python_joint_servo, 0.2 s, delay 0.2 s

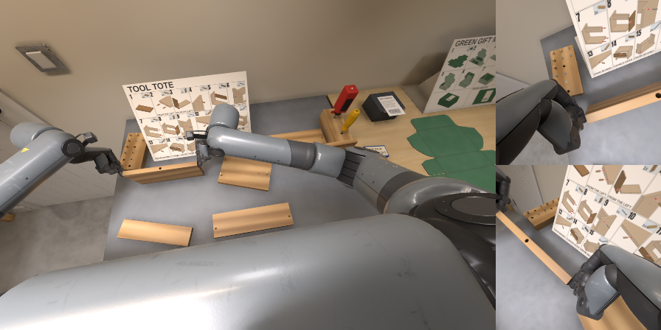R joints 37 25 -61 104 43 -70 64, 448 99 118, -46 27 -84, 87 32 -38, 0, tips 23 44 80, 23 47 124, 6 44 75, -13 40 67. L joints 2 73 -20 110 70 -70 42, 444 376 123, -47 -26 -84, -84 -15 52, 0, tips 24 -44 81, 24 -48 124, 6 -44 75, -13 -40 67. Torso joints 844. Base. Head -9 62. Camera 113 -10 699, 46 -7 -89, -16 -99 0
right.servo_j([0.645, 0.442, -1.072, 1.812, 0.752, -1.216, 1.122])
right.gripper.move(0.000)
right.move_thumb(0.023, 0.044, 0.080)
right.move_index(0.023, 0.047, 0.124)
right.move_middle(0.006, 0.044, 0.075)
right.move_ring(-0.013, 0.040, 0.067)
left.servo_j([0.041, 1.275, -0.358, 1.928, 1.229, -1.222, 0.729])
left.gripper.move(0.000)
left.move_thumb(0.024, -0.044, 0.081)
left.move_index(0.024, -0.048, 0.124)
left.move_middle(0.006, -0.044, 0.075)
left.move_ring(-0.013, -0.040, 0.067)
torso.move(0.844)
base.move(0.000, 0.000, 0.000)
head.move(-0.159, 1.089)

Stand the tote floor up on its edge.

right.servo_j([0.707, 0.390, -1.018, 1.668, 0.936, -1.246, 1.044])
right.move_thumb(0.024, 0.044, 0.080)
right.move_index(0.024, 0.056, 0.127)
left.servo_j([0.234, 1.191, -0.460, 1.781, 1.278, -1.383, 0.701])
left.move_thumb(0.024, -0.044, 0.080)
left.move_middle(0.006, -0.043, 0.075)
